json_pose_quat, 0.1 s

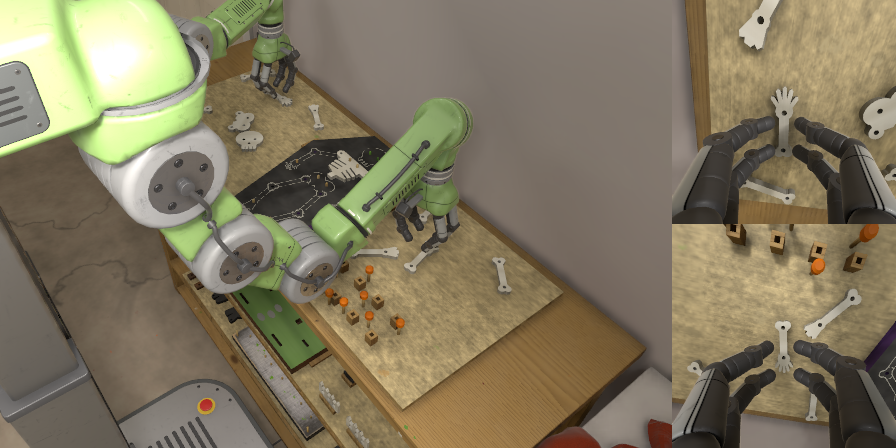R 537 -170 84, 0 0 -100, -23 97 0, 21, tips 18 -18 147, 18 19 146, -18 19 147, -18 -18 146. L 609 451 39, 1 0 -100, -99 -13 -1, 21, tips 18 19 146, 18 -18 146, -18 -18 146, -18 18 147. Base. Camera -52 -669 893, 42 55 -72, 80 -60 2
{"right": {"position": [0.537, -0.170, 0.084], "rotation": [0.000, 0.117, -0.993, 0.000], "gripper": 0.021, "thumb": [0.018, -0.018, 0.147], "index": [0.018, 0.019, 0.146], "middle": [-0.018, 0.019, 0.147], "ring": [-0.018, -0.018, 0.146]}, "left": {"position": [0.609, 0.451, 0.039], "rotation": [0.001, -0.752, 0.659, -0.003], "gripper": 0.021, "thumb": [0.018, 0.019, 0.146], "index": [0.018, -0.018, 0.146], "middle": [-0.018, -0.018, 0.146], "ring": [-0.018, 0.018, 0.147]}, "base": [0.000, 0.000, 0.000]}

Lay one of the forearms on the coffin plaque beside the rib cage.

{"right": {"position": [0.537, -0.170, 0.083], "thumb": [0.018, -0.019, 0.146], "middle": [-0.018, 0.019, 0.146]}, "left": {"position": [0.609, 0.451, 0.030], "gripper": 0.020, "thumb": [0.018, 0.018, 0.146], "index": [0.018, -0.017, 0.146], "middle": [-0.018, -0.017, 0.146], "ring": [-0.018, 0.017, 0.147]}}
